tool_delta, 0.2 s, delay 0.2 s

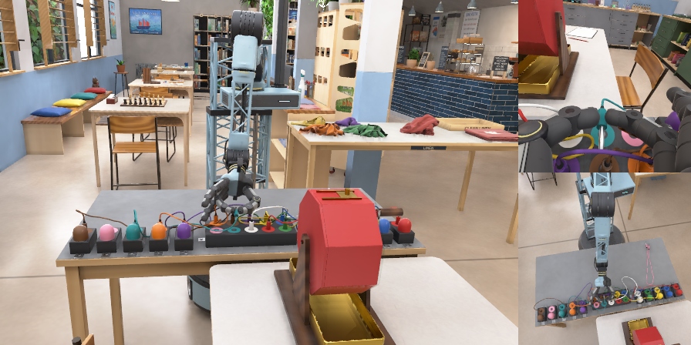R -53 506 1170, 4 36 -93, -100 -6 -6, 6, tips 0 -19 158, 30 95 176, 0 10 161, -30 94 176. Base. Camera 614, 1 31 95, 100 -4 0

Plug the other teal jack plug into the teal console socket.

R500517474500497500494t500505497i500500500m500491495 B500500500
